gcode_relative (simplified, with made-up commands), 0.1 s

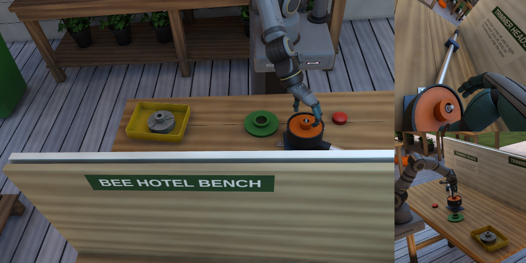R 512 45 130, 0 0 -100, 75 66 1, 62, tips 13 2 104, 18 77 105, 4 77 105. Base. Camera 1263 -109 918, -65 -16 -74, -9 99 -13

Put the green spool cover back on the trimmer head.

G91 G1 X-12.3 Y-18.7 Z2.0 A0.0 B-0.1 C0.6 S63.6
